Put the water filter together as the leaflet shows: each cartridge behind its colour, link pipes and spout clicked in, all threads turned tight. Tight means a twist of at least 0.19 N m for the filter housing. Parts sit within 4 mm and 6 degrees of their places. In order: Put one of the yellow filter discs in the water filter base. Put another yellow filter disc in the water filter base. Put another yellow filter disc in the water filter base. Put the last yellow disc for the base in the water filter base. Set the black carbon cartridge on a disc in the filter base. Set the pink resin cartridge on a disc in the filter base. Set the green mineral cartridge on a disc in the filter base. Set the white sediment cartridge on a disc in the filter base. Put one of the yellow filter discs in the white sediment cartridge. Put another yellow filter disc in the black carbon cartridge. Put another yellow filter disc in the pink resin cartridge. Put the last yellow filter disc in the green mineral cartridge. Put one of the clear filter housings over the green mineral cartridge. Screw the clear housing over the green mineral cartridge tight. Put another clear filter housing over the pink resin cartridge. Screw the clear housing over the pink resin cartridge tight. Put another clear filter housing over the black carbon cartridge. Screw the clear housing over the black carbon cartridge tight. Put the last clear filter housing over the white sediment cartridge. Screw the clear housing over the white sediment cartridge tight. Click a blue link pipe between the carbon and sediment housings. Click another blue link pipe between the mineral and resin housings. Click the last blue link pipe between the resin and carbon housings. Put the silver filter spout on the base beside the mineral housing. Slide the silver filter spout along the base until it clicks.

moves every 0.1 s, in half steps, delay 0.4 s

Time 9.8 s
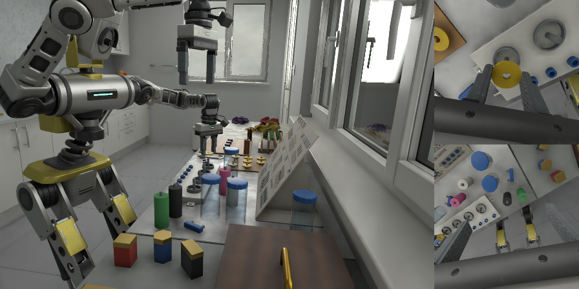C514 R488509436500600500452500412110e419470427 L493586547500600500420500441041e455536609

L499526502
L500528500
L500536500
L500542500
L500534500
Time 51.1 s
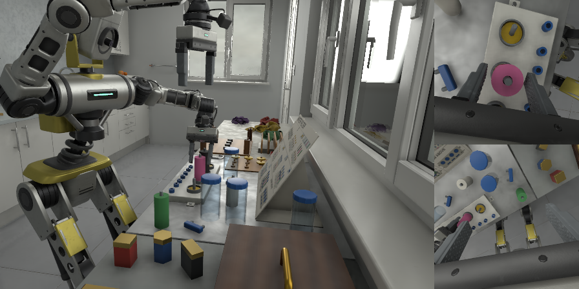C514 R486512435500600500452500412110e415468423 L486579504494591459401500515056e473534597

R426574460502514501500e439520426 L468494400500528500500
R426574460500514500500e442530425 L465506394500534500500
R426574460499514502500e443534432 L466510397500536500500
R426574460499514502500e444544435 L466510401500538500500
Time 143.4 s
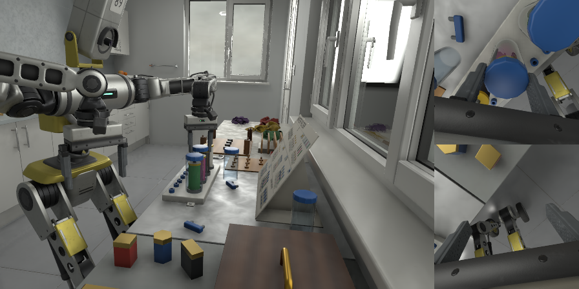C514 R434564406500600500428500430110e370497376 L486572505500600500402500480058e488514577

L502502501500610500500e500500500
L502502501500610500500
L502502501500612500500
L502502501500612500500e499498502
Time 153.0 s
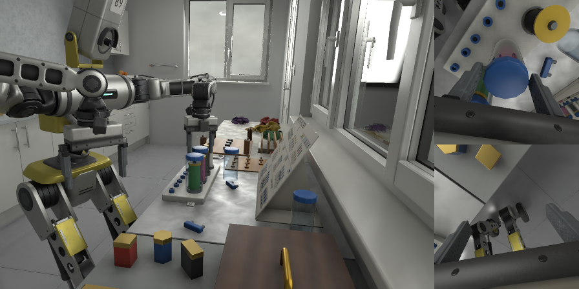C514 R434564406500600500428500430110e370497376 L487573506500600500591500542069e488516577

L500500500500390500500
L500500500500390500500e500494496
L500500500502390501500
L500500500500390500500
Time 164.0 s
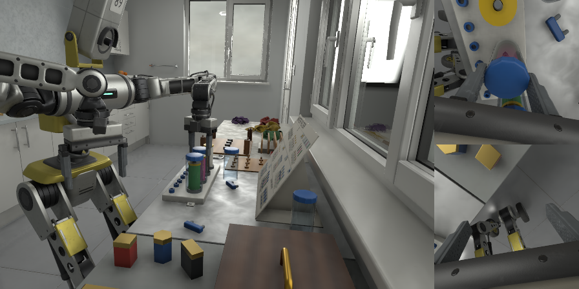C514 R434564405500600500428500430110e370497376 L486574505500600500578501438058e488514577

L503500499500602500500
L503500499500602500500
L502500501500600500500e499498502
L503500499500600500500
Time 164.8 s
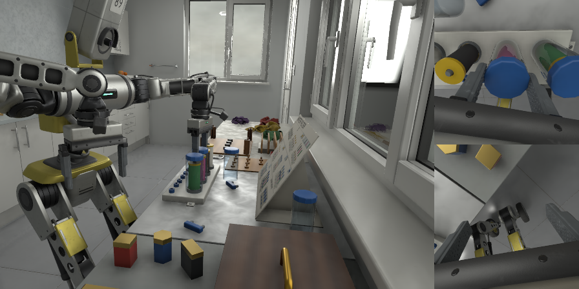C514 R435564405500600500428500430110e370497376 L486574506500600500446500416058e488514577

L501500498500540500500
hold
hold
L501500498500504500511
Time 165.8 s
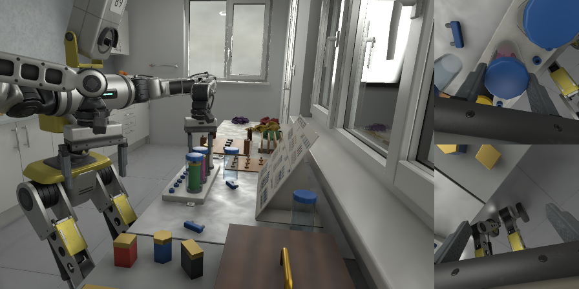C514 R434564406500600500428500430110e370497376 L486574506500600500402500480058e488515577

L499470502
L504440502
L518422514500496500500
L536426530499488502511
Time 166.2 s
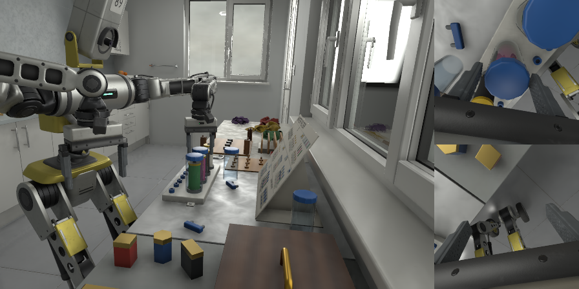C514 R435564405500600500428500430110e370497376 L487574505500600500402500482069e488515577

L557462547501478503500
L570500556502468501500
L573522560500462500500e475510539
L572526557501462498500
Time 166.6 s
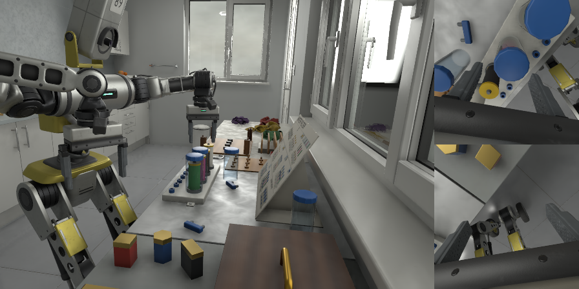C514 R434564405500600500428500430110e370497376 L490559509500600500402500478078e486511581

L571526555501466498500
L565528552500472500500
L549532541500480500500
L530534525501490498500
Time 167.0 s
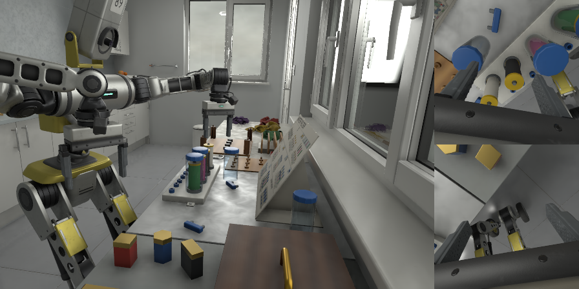C514 R434564406500600500428500430110e370497376 L505562521500600500411500454080e481513588

L514524512
hold
hold
hold
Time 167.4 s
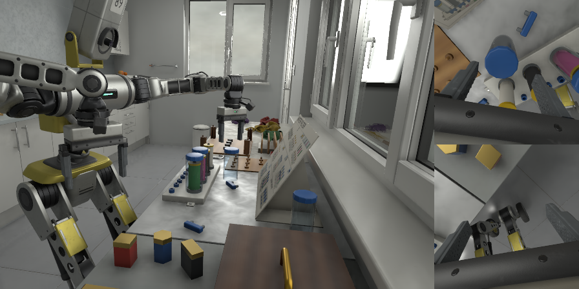C514 R435564406500600500428500430110e370497376 L515567529499600500419499441080e479515591

L498520499500498500500
L496540498
L498546499
L498536499
L500522500
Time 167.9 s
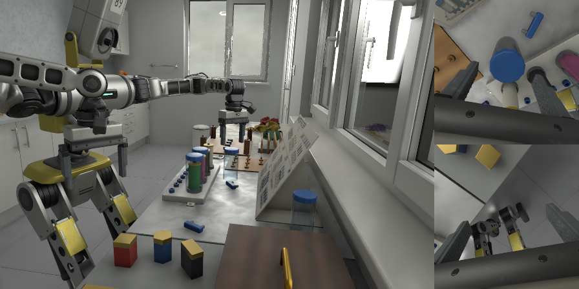C514 R435564405500600500428500430110e370497376 L516570530500600500419500441080e479517592

L500512500
hold
hold
L500500500500500500460
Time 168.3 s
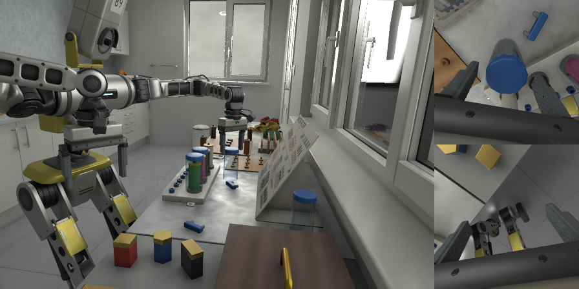C514 R435564405500600500428500430110e370497376 L516578530500600500420500440080e479518592

L500500500500500500460
L500500500500500500460
L498500499500500500490
L498500499500500500490
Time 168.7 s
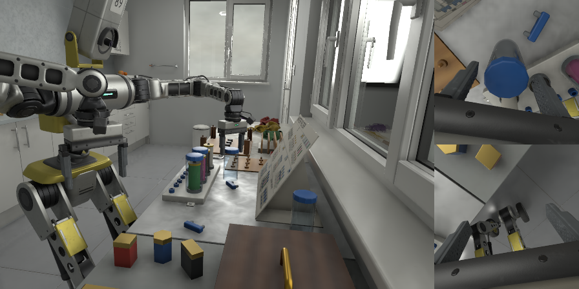C514 R435564405500600500428500430110e370497376 L516579530500600500420500440080e479519592

L500500500500500500490
hold
hold
hold
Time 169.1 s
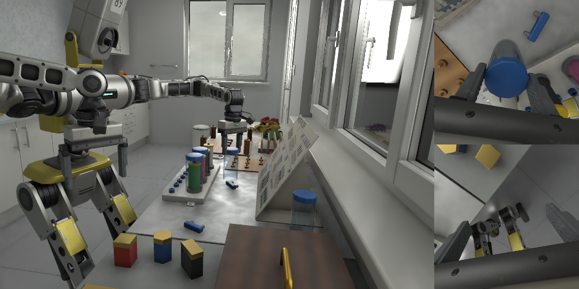C514 R435564405500600500428500430110e370497376 L516579530500600500420500440059e479519592

hold
L498468499
L496436500
L489408499500498500500
L485396499500496500500e498472499
L481390497500496500500e500468496
L473394495500494500500e502470492
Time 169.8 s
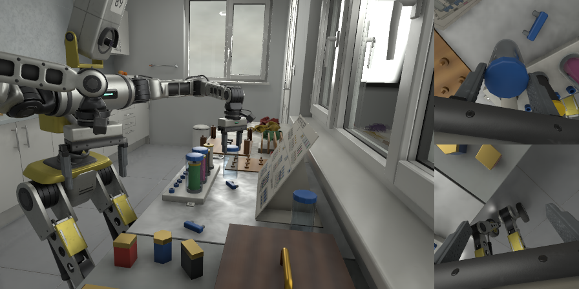C514 R435564406500600500428500430110e370497376 L516575530500600500420500440059e479518592

L450412492500484500500e496476498
L424430490500476500500e492476503
L413450489502472501500
L418468489501474503500
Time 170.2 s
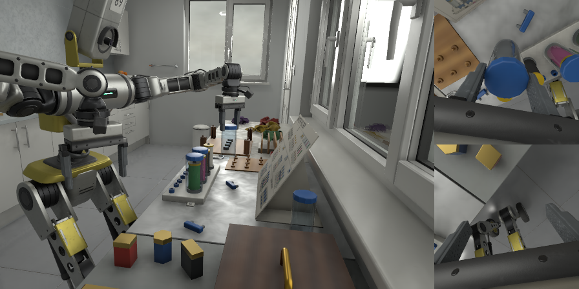C514 R435564405500600500428500430110e370497376 L512553529500600500421500438059e478513592

L438498493499482502500
L460524495499490502500
L481524497
L494510499
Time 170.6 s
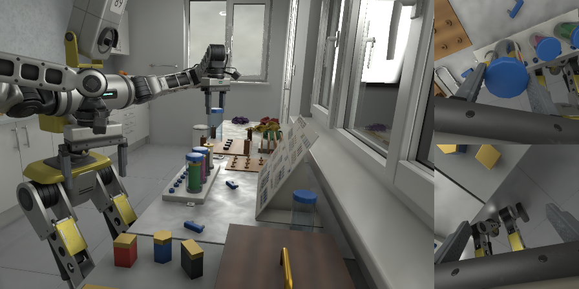C514 R434564406500600500428500430110e370497376 L497539527501600501433501426059e477508592

hold
hold
L503510499
L503522499
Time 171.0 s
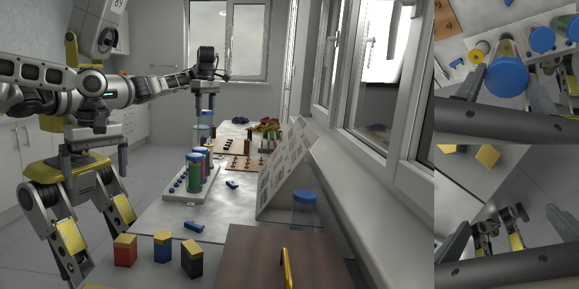C514 R435564405500600500428500430110e370497376 L489542526500600500438500422059e476509593

L502528501
L501530503
L500542500
L500554500
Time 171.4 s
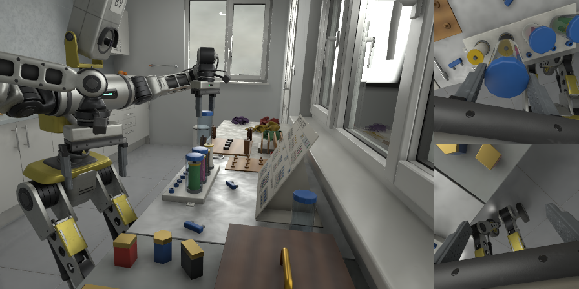C514 R435564405500600500428500430110e370497376 L489544526500600500438500422059e476510594

L500560500
L500562500
L501562498
L500558500
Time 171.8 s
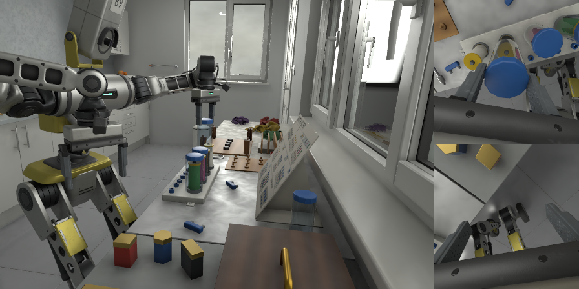C514 R435564405500600500428500430110e370497376 L490553526500600500438500422059e475513595

L500544500
L500528500
L500518500
L500512500
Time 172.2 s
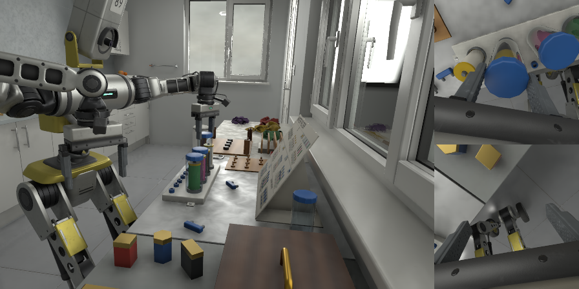C514 R435564405500600500428500430110e370497376 L490567526500600500438500422059e474516596

hold
hold
L500502500500544500500
L500502500500588500500e499496502
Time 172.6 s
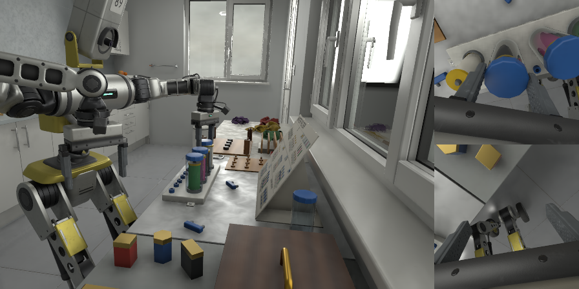C514 R435564406500600500428500430110e370497376 L490571526500600500438500422059e474518597

L500502500500608500500
L500502500500610500500
L500502500500608500500
L500502500500608500500
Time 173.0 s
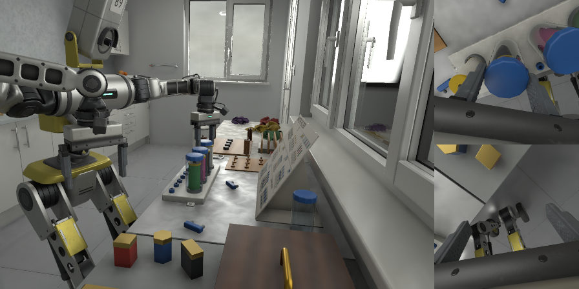C514 R434564405500600500428500430110e370497376 L490571526500600500423500437059e474518597

L500502500500608500500
L500502500500608500500e497494501
L500502500500608500500
L500502500500610500500
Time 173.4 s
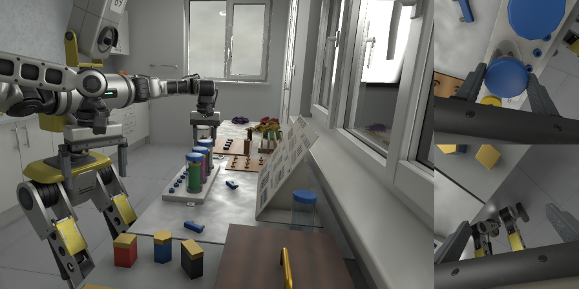C514 R434564406500600500428500430110e370497376 L489572526500600500402500521059e474518597

L502502501500610500500
L502502501500608500500
L503502499500608500500
L503502499500608500500
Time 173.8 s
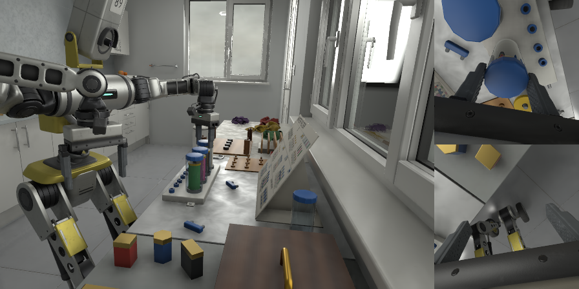C514 R434564406500600500428500430110e370497376 L489572526500600500447500585059e474517597

L503502499500608500500e500496500
L503502499500608500500
L503502499500610500500
L503502499500602500500
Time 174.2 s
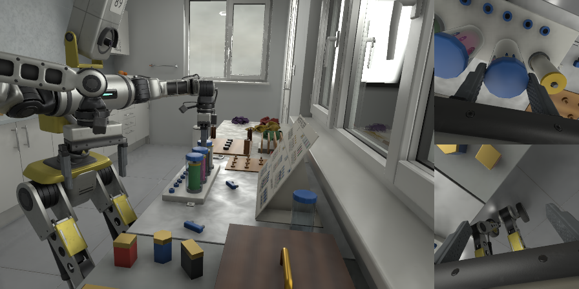C514 R434564406500600500428500430110e370497376 L489572527500600500524500597059e474518597

L503502499500564500500
L501502498500524500500
hold
hold
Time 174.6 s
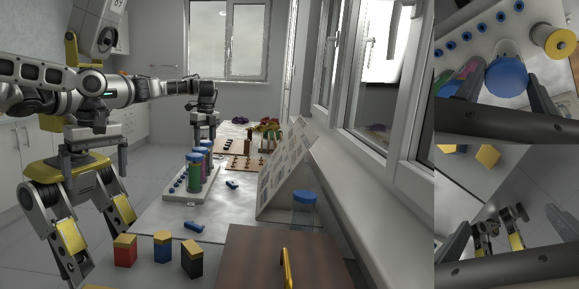C514 R434564406500600500428500430110e370497376 L489572527500600500581500559059e474518597

L501502498500500500510
hold
hold
L500500500500498500500
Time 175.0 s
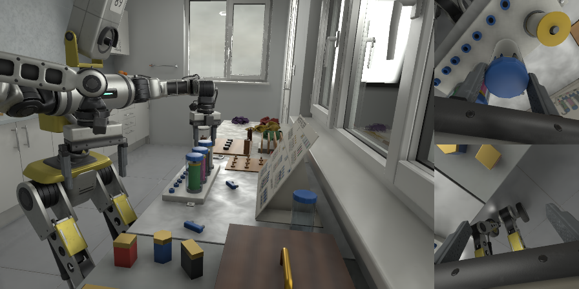C514 R434564406500600500428500430110e370497376 L489572527500600500591500542059e474518597

L500500500500474500500
L500500500500432500500
L500500500500402500500e498492499
L500500500500390500500
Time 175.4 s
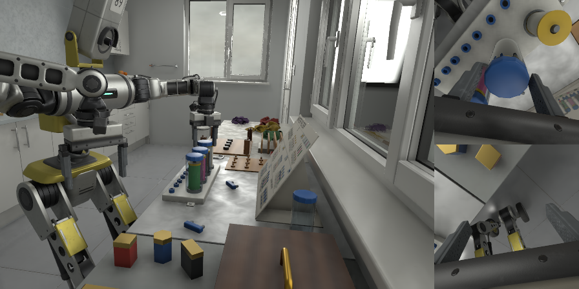C514 R434564405500600500428500430110e370497376 L489572526500600500591500542069e474518597

L500498500500390500500
L500500500500390500500
L500500500500390500500
L500500500500390500500
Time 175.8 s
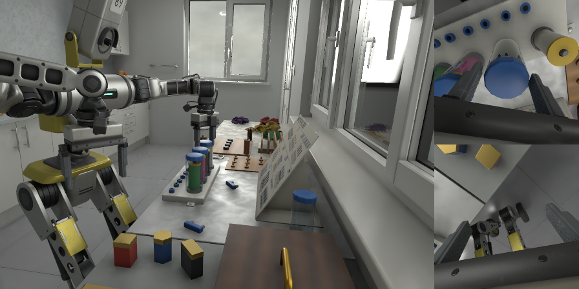C514 R434564405500600500428500430110e370497376 L490572526500600500548500587069e474517597

L500500500500390500500
L500500500500388500500
L500500500500388500500e499496502
L500500500500390500500
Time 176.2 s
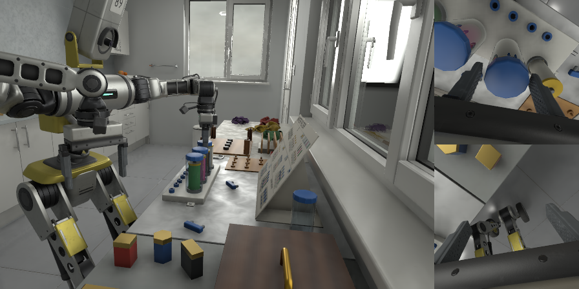C514 R435564405500600500428500430110e370497376 L490572526500600500480500598069e474518597

L500500500500390500500
L500500500500390500500
L500500500500390500500
L500500500500390500500e499496502
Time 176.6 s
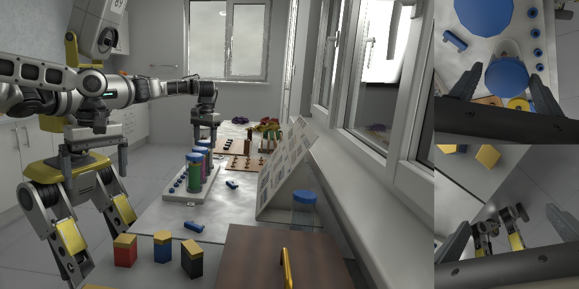C514 R435564405500600500428500430110e370497376 L490572526500600500415500552069e474518597

L500500500500390500500
L501500498500390500500
L500500500499390502500
L500500500498390499500
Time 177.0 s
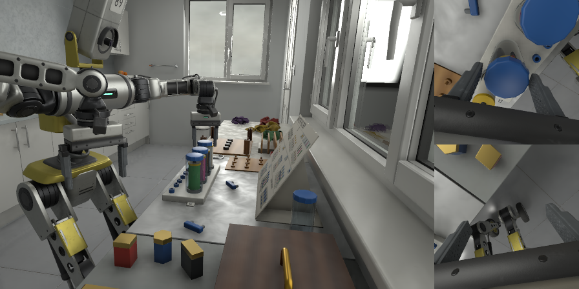C514 R434564405500600500428500430110e370497376 L490572526500600500404500474069e474518597

L500500500500390500500e498496504
L500500500500390500500
L500500500500388500500
L500500500500390500500
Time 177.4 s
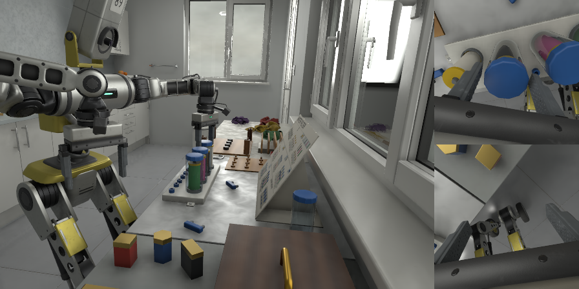C514 R435564405500600500428500430110e370497376 L490572526500600500462500408069e474518597

L500500500500390500500
L500500500500390500500e498496504
L500500500498390499500
L500500500498390499500
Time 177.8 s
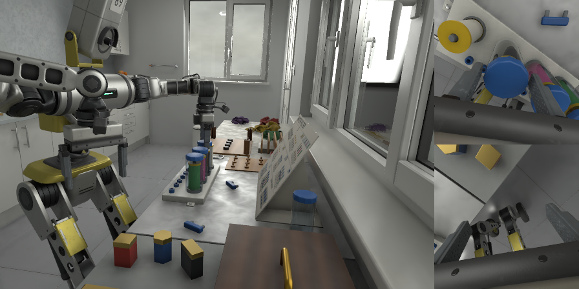C514 R435564405500600500428500430110e370497376 L490572526500600500541500409069e474518597

L500502500500414500500
L500500500500456500500
hold
hold
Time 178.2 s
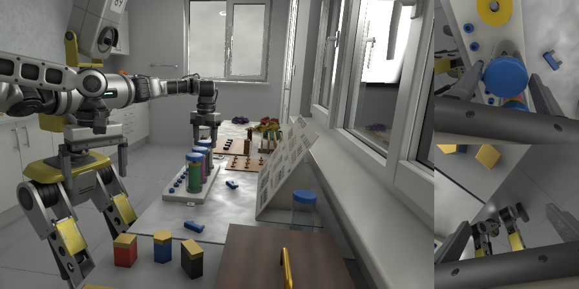C514 R435564405500600500428500430110e370497376 L490572526500600500591500458069e474517597

hold
L500500500500500500460
L500500500500500500460
L501500498500500500460
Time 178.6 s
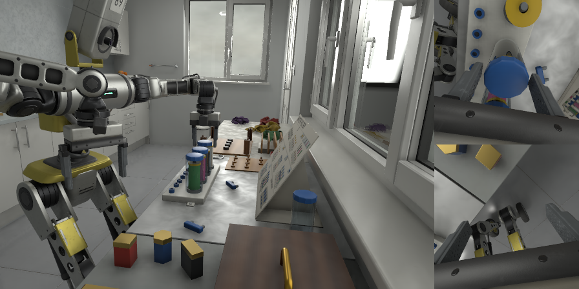C514 R434564406500600500428500430110e370497376 L490572526500600500599500486069e474518597

L501500498500500500490
L501500498500526500490
L501500498500568500490
L501500498500600500500e499496502
L501500498500610500500
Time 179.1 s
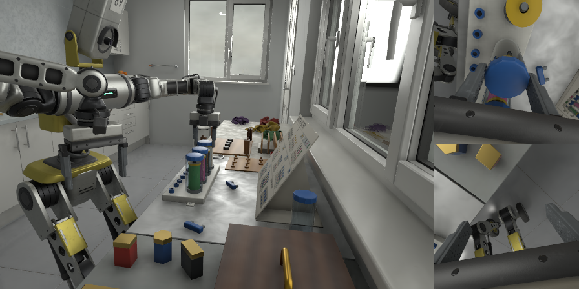C514 R434564406500600500428500430110e370497376 L489572526500600500599500486058e474518597

L501500498500612500500
L503500499500612500500
L503500499500612500500
L501500498500610500500
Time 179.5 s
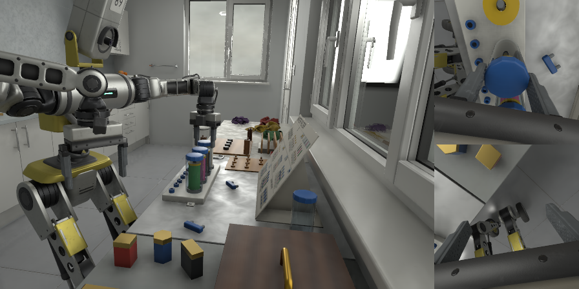C514 R434564406500600500428500430110e370497376 L489572526500600500579500439058e474517597

L501500498501610498500e500496500
L501500498501612498500
L503500499501612498500
L503500499501612498500
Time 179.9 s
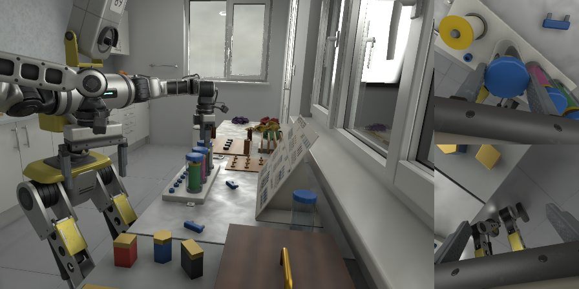C514 R434564406500600500428500430110e370497376 L489572526500600500509500400058e474518597

L501500498501612498500
L501500498501612498500e500494500
L501500498500612500500
L501500498500610500500
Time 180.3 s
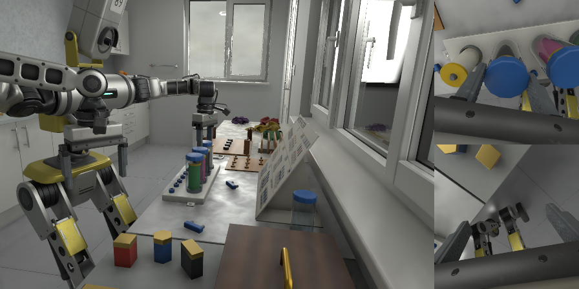C514 R434564406500600500428500430110e370497376 L489572527500600500442500418058e474518597

L501500498500610500500
L501500498498612499500
L501500498498612499500
L501500498498610499500
